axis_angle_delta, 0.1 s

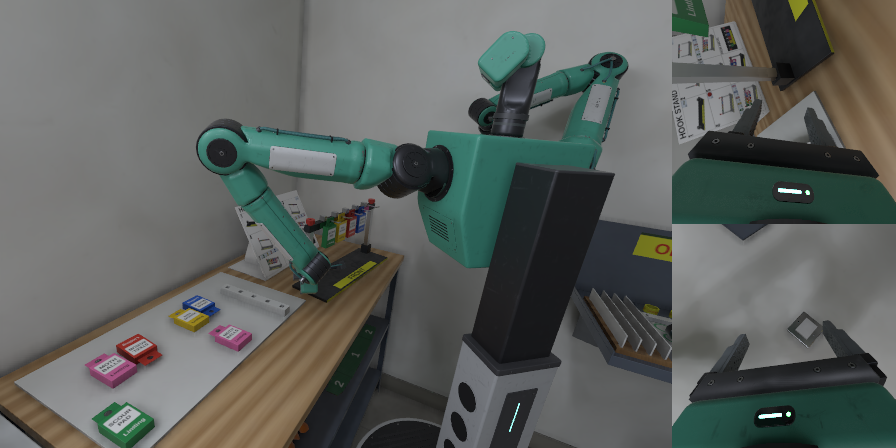R 362 -284 552, 25 -78 -57, 25 63 -74, 110. L 297 427 106, 79 -5 -61, -61 4 -79, 64. Base. Camera -608 605 608, 91 -27 -31, -25 -96 9

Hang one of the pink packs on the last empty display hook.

right position: 0.0 0.0 0.0; rotation: 0.77 -0.64 -0.04 0.1
left position: -2.4 4.5 -0.2; rotation: 0.65 0.68 -0.34 11.7
base: 0.0 0.0 0.0
